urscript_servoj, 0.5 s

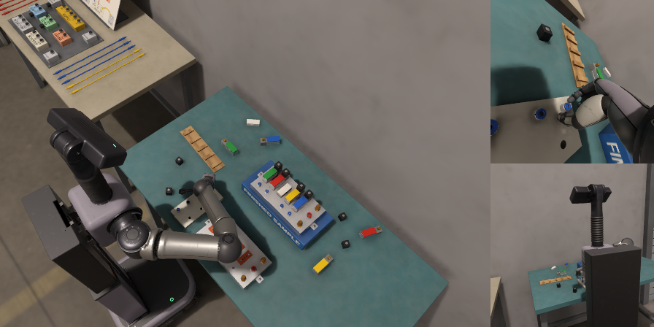R joints 93 46 65 125 -134 -43 54, 417 -4 881, 0 0 -100, 71 70 0, 15, tips 13 20 104, 13 58 106, 5 37 63, -8 34 55. Torso joints 793. Base. Camera 65 -663 2323, 33 39 -86, 81 -59 4
servoj([1.6155, 0.8079, 1.1295, 2.1777, -2.3304, -0.7506, 0.9406])
rq_move(208)
set_thumb([0.013, 0.020, 0.104])
set_index([0.013, 0.058, 0.106])
set_middle([0.005, 0.037, 0.063])
set_ring([-0.008, 0.034, 0.055])
set_torso([0.793])
set_base([0.000, 0.000, 0.0000])

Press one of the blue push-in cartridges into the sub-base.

servoj([1.6151, 0.8083, 1.1312, 2.1771, -2.3281, -0.7509, 0.9387])
rq_move(238)
set_thumb([0.012, 0.027, 0.104])
set_index([0.013, 0.049, 0.106])
set_middle([0.006, 0.037, 0.063])
